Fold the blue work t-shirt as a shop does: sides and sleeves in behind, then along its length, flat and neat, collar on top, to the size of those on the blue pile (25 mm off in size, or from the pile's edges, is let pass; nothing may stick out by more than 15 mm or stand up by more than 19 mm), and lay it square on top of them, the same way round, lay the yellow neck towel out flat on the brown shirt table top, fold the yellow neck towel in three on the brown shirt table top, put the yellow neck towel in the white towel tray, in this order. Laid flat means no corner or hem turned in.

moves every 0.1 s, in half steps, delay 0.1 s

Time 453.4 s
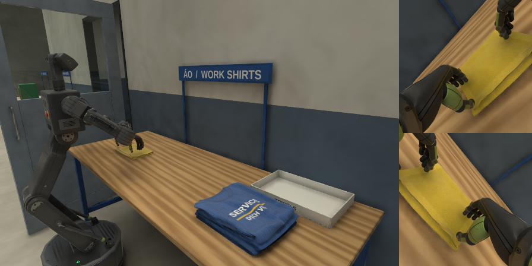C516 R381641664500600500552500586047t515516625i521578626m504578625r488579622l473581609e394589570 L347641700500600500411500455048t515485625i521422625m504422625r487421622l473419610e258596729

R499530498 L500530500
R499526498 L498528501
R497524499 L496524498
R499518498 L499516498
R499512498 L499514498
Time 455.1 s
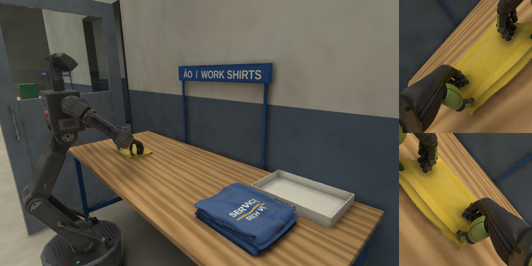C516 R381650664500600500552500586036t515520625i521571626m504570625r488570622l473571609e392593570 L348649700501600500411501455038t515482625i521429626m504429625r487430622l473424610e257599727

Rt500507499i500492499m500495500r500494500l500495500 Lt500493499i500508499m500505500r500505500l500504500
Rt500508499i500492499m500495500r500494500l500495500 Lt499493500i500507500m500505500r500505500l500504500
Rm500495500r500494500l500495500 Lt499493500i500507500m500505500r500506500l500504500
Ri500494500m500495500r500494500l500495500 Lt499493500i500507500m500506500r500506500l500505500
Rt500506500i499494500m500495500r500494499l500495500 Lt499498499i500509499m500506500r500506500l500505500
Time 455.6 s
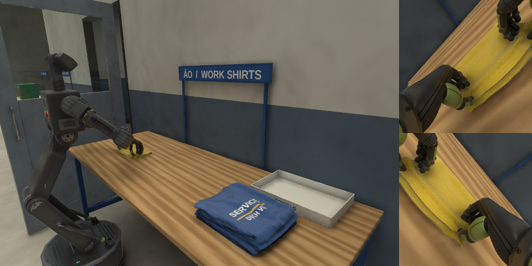C516 R381650664500600500551500586023t515525625i522563626m504563625r488562622l472564609e392593570 L348649700501600500411501455027t516478625i521437627m504435626r487437622l473430610e257598727

Rt500506500i499493500m500495500r500494499l500495500 Li500510499m500506500r500506500l500505500
Rt500502500i499491499m500495500r500494499l500495500 Li500506498m500507499r500506500l500506500
R501508494498502501500i500495498m500494499r500495500l500495500 Lm500507499r500506500l500506500
R500508493i500497498m500494499r500495500l500495500 Lm500507499r500506499l500506500
Rm500494499r500495500l500495500 Lm500506499r500507499l500506500
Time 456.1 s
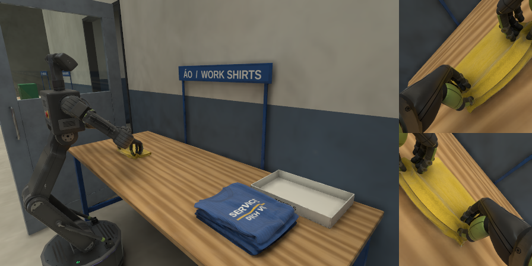C516 R381649664500600501552499586018t515525625i521559627m504558626r488554622l472556609e392593570 L348649700501600500411501455021t516478625i522443626m504442626r487446622l473439610e257598727

Rm500494499r500494500l500495500 Li500501500m500507500l500506500
Rt500512497i499495498m500497498r500499499l501500500 Lt500488498i499505498m500503498r501500500l500506500
Rt502527492i499488496m500494497 Lt501473493i499513495m501507496
Rt504539484i499481492m501491495 Lt503461486i498520492m501511494r500499500l500503499
Rt504539483i499480492m501490495l500501500 Lt504464484i498520491m501511495
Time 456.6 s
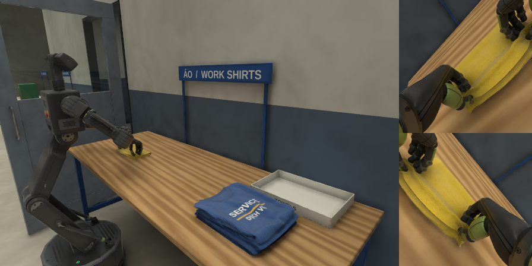C516 R381650664500600501552500586012t516529624i521557625m504555625r487551622l473552609e392593570 L348649700501600500411501455011t515471624i521445625m504446625r488451621l472448610e257599727

Rt503536483m501489495r500498500 Li499521491m501510495r500502500l500502500
R501506494t503536483i497481492m500488495r500497500l500499500 Lt505469485i500522491m501511495l500502500
Rt503537482i497480491m500487494r500496500l500498500 Lt504468485m500511495
Rl500497500 Li497522490m500512495
Rt502538481m501487494r501496499 Lt504466484i497523490m501512495
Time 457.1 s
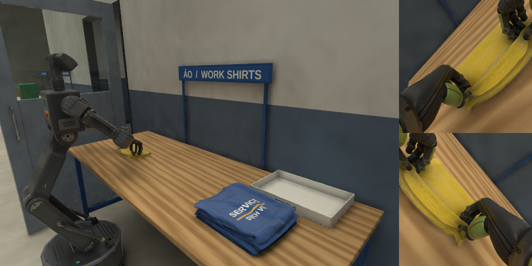C516 R381650664500600501552500585006t519533624i526554625m504554625r487551622l473552609e392593570 L348649701501600500411501455002t516465623i522448626m504449624r488453621l472451609e257598727

Ri500478491 Lt504465483
Rt503537482l500499500 Li497524489m500512494
Lt503464482
Rt502539481i500478490m500487494 Lt503463482i497524488m499513494
hold
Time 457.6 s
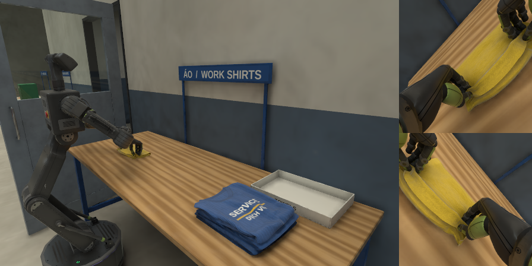C516 R381650664500600501552500586005t519533624i520554626m505553625r487549622l472549609e392593570 L348649700501600500411501455000t517466624i522449626m503453625r488453621l472451609e257598727

Lt503462482
R500504496i500477490 L496506498i496525488e502496503
R501500494 L496502498t503462481
R501494494499500498500t502540480m504488495 L497494499501500502500
R501486497501502497500i500477489 L497486499t503461481
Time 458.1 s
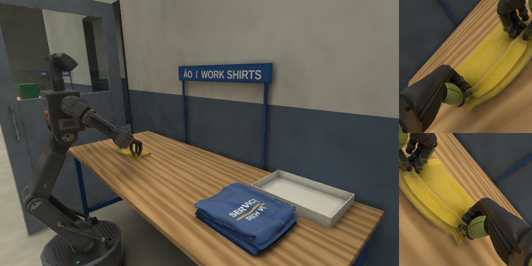C516 R381649664500600500552500586004t519533625i519554626m501551625r488548622l472549609e392592570 L348649700501600500411501455000t517466624i522449626m503454625r488453621l472451609e257598727

R501476497m502487494 L499478498502502499500
R499470498i499476489 L498472501
R500468500502500499500 L498470501502500499500
R500470500e509486504 L500470500502500496500
R500472500501500497500e509486504 L503472501
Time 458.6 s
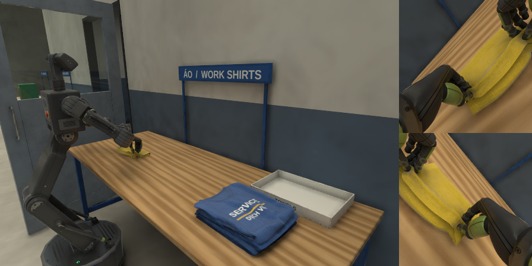C516 R381643664501600501552498585004t521534625i521554626m508551626r488547622l472549609e393591570 L348643701501600501410501456000t517466624i522449626m503453625r488453621l472451609e258596729

R498474501 L501476502
R498480501502502499500 L500482500
R500488500 L499486498
R500492500 L499490498502502499500
hold
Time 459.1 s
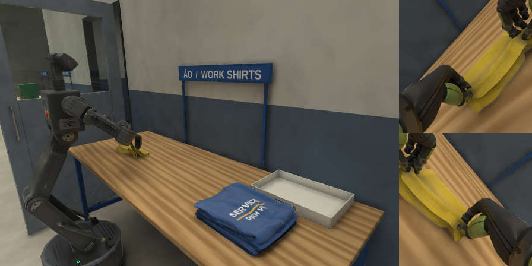C516 R381638665503600502553497585004t521534625i521554627m508551626r488547622l472549609e394589570 L349638701502600502410503456000t517465624i522449626m503453625r488453621l472451609e259595730

L499498498500500500500
hold
hold
R498502497 L497502499
R495508496498500501500 L496508498
R495514496 L494514494498500501500
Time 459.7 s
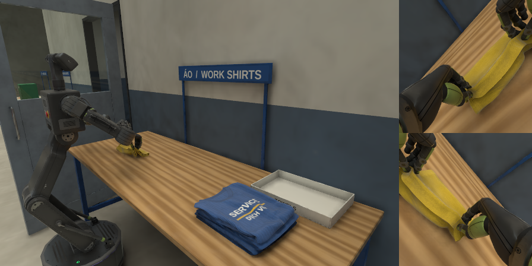C516 R382638665503600502553497585004t521534625i521554627m508551626r488547622l472549609e394589570 L349638701503600502410503456000t517465624i522449626m503453625r488453621l472451609e258595730

R495518496498500501500 L494518494
R494520494499500503500 L492520495499498503500
R494520494499500503500 L492520495499498503500
R496520493498500501500 L495518496
R495520496498500501500 L495518496498500501500
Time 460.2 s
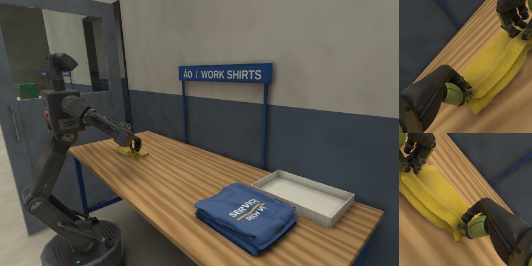C516 R380643664501600501553499585004t521533625i521554626m508551626r488547621l472549609e393591570 L347643700501600501410501455000t517465624i522449626m503453625r488453621l472451609e257597728

R495520496498500501500 L493520497
R497520495 L493520497
R497518495 L496518498
R497518495 L496514498
R500514496 L496510498
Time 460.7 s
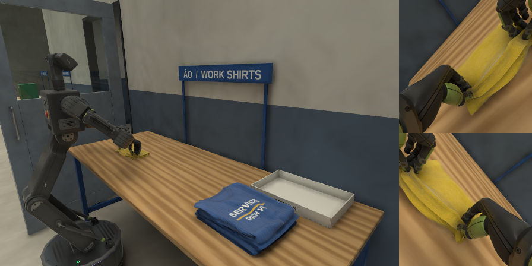C516 R379648663500600500553500585004t521533625i521554626m508551626r488547621l472549609e392593569 L346648699501600500410501455000t517465624i522449626m503453625r488453621l472451609e256598727

hold
hold
Rt499540481 L496506498
R499512494t498531487i498484493m496494496r499506501l498505501 L495506496t501470487i497516492m501503496r499495501l499495501
R496510490t495507497i500504498m496510499r499514502l497518502 L492506495t499494497i499496499m500486500r499486501l497483502
R497510488t494485500i501522500m497523500r499529501l499525501 L492506495t497516500i500478500m500471501r500471501l499475501e499498503
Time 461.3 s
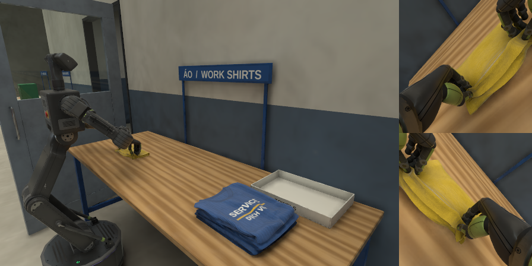C516 R379649663500600501553499585004t520534625i520555626m506552626r487550622l471552610e391593569 L346649699501600500411501455000t518465624i524448626m503452625r487450622l472448609e256598727

R498510489t495479500i502522499m499523500l501522499 L494506494t496522500i497476499m501475501r500476501l501476500e499498503
R497508492t494477500i501521499m500519500r501514499 L495504496t498524500i497476498m502481499r501485499l502485499
R496504493t496483499i500515498m500516499r501509498l502509498 L492502495t499520500i496481498m502483499r501489498l502492499
R496502493t498493499i500510498m500513499r501505499l501505499 L492502495t500516499i497486498m501485499r501491498
R496500493t501501500i500507499r500504499 L492502495t500513500m500488500r500494499
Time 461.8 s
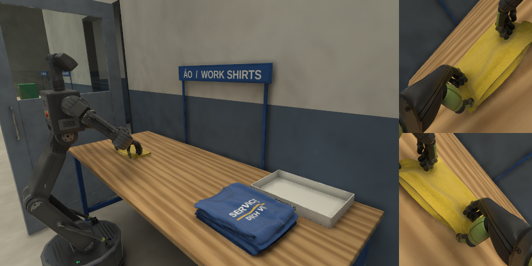C516 R378650661500600500553500585054t514511624i521581624m504579624r488578622l472579609e391593568 L345649698501600500411501455050t515484623i520419624m505421624r488421621l472420610e255598727

R496500493t502507501i500503501r500498500l500499500 L491502494i500497500m499493501r500501500
R494500494t502514499i500494501m500498501 L491500494t501490501i501506502m499500502r499504501
R494500494t502523497i500487501m500493501r500496500 L492500495t502471497i502516501m499507501
R496500493t502530493i500481499m500489500 L493500497t503458491i501523499m500512499l500501500
R495500492t501521494m500491499r500496500l500497500 L492500495t503465489i501521497m500512498r500502500l500502500
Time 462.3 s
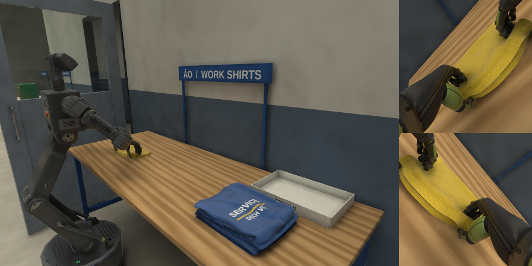C516 R377650660500600500553500585035t516528623i521578625m504580624r488578621l472579609e391594567 L343649697501600500411501455040t516475623i520422625m504418625r487421622l473420610e254598727

R495500492t500507498m500493500r500494500l500494500e503494498 L493502493t502482495i500515498m500511499r500507500l500507500
R495500492t499497502i500495500r500493500l500492500 L493500493t500501502i500507499r500509500l500509500
R496500493t499493503i500497500r500494500 L494500494t499508504i500504500m500504501r500509500l500509500
Rt499494502i500499500r500495500l500496500 Lt499509504i500503500m500503501r500507500l500507500
Rt499495502m500498501r500496500l500497500 L496500498t499509504i500500501
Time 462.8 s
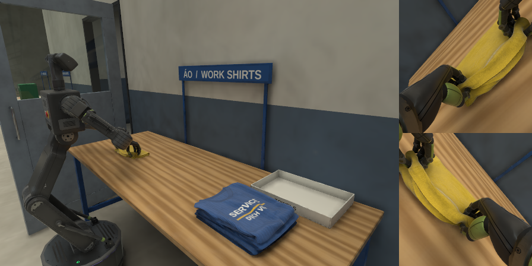C516 R377650659500600500553500585020t516536622i521569625m504572624r488570621l472571609e391593566 L342649697501600500411501455011t517459620i521435624m504430624r487431622l472430610e254598726

Rt499496502m500499501 Lt499507503m500501501r500503500
Rt500496501i500500501 Lt499505502r500503500l500502500
R498502497r500498500l501499500 Lm500501500l500502500
Rt500498500l501499500 Lt499503501r500502500l500502500
Li500499500
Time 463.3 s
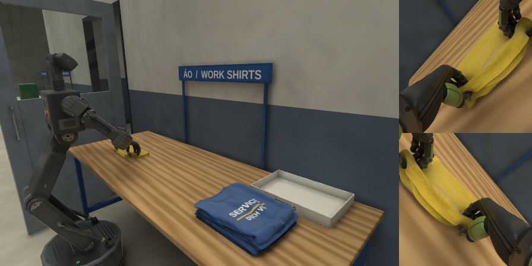C516 R376650659500600500553500585025t516530623i521569625m504571625r488567622l472568609e391593566 L342649696501600500411501455019t516467623i521435625m504431625r487436622l472434610e254598726

R498492497l500499500 L497494499
R498480497 L496482498t500502500
R499466498t500499501 L497468499t500502500
R497454499 L499456498
R497448499r500499500 L502448499t500511501i500492501m500494501r500490500l501490500
